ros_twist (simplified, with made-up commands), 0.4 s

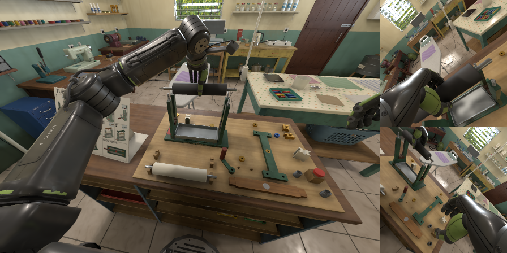R 353 -327 346, 0 0 -100, 96 27 0, 44, tips 15 17 124, 21 76 125, 4 76 125, -13 77 122, -27 78 109. L 601 50 292, 1 0 -100, -100 1 -1, 40, tips 15 -19 124, 20 -74 126, 4 -74 126, -13 -75 121, -28 -73 109. Base. Head 10 42. Camera 107 12 532, 73 13 -67, 17 -99 0

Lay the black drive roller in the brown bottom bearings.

right_twist: {linear: {x: -0.001, y: 0.000, z: 0.000}, angular: {x: 0.00, y: 0.00, z: 0.00}}
right_gripper: {position: 0.044}
right_thumb: {thumb_x: 0.000, thumb_y: 0.000, thumb_z: 0.000}
right_index: {index_x: 0.000, index_y: 0.000, index_z: 0.000}
right_middle: {middle_x: 0.000, middle_y: 0.000, middle_z: 0.000}
right_ring: {ring_x: 0.000, ring_y: 0.000, ring_z: 0.000}
right_little: {little_x: 0.000, little_y: 0.000, little_z: 0.000}
left_twist: {linear: {x: -0.002, y: 0.002, z: -0.091}, angular: {x: 0.13, y: 0.00, z: 0.00}}
left_gripper: {position: 0.025}
left_thumb: {thumb_x: 0.000, thumb_y: 0.000, thumb_z: 0.000}
left_index: {index_x: 0.000, index_y: 0.000, index_z: 0.000}
left_middle: {middle_x: 0.000, middle_y: 0.000, middle_z: 0.000}
left_ring: {ring_x: 0.000, ring_y: 0.000, ring_z: 0.000}
left_little: {little_x: 0.000, little_y: 0.000, little_z: 0.000}
cmd_vel: {linear: {x: 0.000, y: 0.000}, angular: {z: 0.000}}
head: {pan: 0.00, tilt: 0.00}
